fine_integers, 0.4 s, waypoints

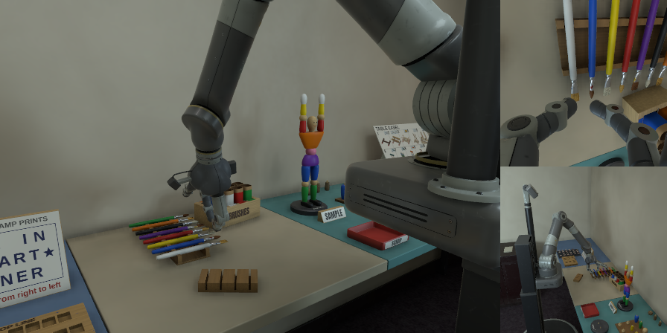R 490 279 94, 29 -16 -94, 96 2 29, 17, tips 0 -21 176, 30 125 157, 0 19 178, -30 124 157. Base. Camera -312 593 403, 87 -45 -20, -46 -89 0
49028,27913,9389,19957,19891,1303,1694,0,-2141,17607,3034,12476,15698,0,1883,17784,-3034,12446,15710,0,0,0

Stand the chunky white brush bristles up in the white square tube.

47365,29449,8293,19203,20542,1425,1744,0,-2178,17608,3034,12478,15717,0,1891,17779,-3034,12430,15724,-6,0,4
